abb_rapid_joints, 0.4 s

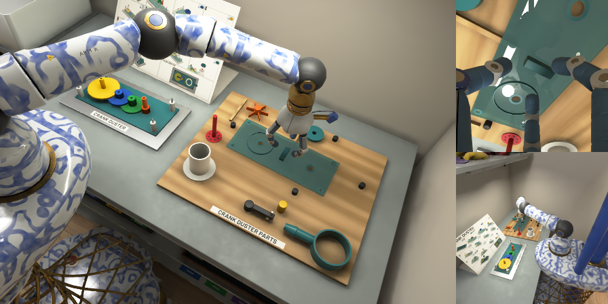R joints 20 83 -67 54 74 74 111, 522 -437 67, 8 -1 -100, -100 4 -8, 49, tips 0 -33 147, 28 16 147, -28 16 147. Torso joints 593. Base. Camera -101 -532 785, 56 24 -79, 48 -87 7
MoveAbsJ [20.3,82.6,-67.0,53.9,74.1,74.3,111.1], vmax, fine, tool0;
g_MoveTo 49.2;
Set_thumb [0.0,-32.7,146.9];
Set_index [28.1,16.4,147.0];
Set_middle [-28.1,16.4,146.9];
Set_torso [592.7];
Set_base [0.0,0.0,0.0];

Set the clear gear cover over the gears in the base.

MoveAbsJ [21.7,84.7,-65.4,51.9,74.6,72.9,111.5], vmax, fine, tool0;
g_MoveTo 34.0;
Set_thumb [0.0,-23.9,146.9];
Set_index [20.9,12.1,147.0];
Set_middle [-20.9,12.1,147.0];
Set_base [0.2,0.2,0.0];
